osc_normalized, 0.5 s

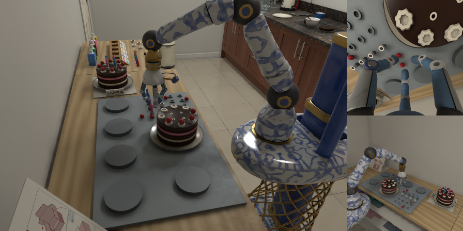R 508 -184 117, 0 1 -100, 88 47 0, 32, tips 0 -24 147, 21 12 146, -21 12 146. Base. Camera 631 716 645, -19 -82 -55, -98 21 2

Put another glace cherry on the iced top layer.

[0.041, -0.196, -0.309, 0.002, 0.006, -0.296, 0.55, 0.000, 0.000, 0.000, 0.000, 0.000, 0.000, 0.000, 0.000, 0.000, 0.000, 0.000, 0.000]
